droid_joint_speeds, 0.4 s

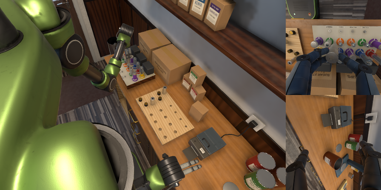R joints 6 -29 141 0 -109 0, 362 -247 207, 68 -7 -73, 73 -8 68, 126, tips 0 -75 146, 12 74 147, -12 74 147. L joints 42 19 100 -24 -91 -142, 438 599 234, 0 -7 -100, 6 100 -7, 20, tips 0 19 143, 12 -19 146, -12 -18 146. Torso joints 781. Base. Camera 143 -291 996, 25 53 -81, 90 -44 -2

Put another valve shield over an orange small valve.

[0.00, 0.00, 0.00, 0.00, 0.00, 0.00, 0.00, 0.000, 0.000, 0.000, 0.000, 0.000, 0.000, 0.000, 0.000, 0.000, 0.06, 0.04, -0.26, 0.01, 0.20, 0.09, 0.96, 0.000, 0.000, 0.000, 0.000, 0.000, 0.000, 0.000, 0.000, 0.000, 0.000, 0.000, 0.000, 0.000]
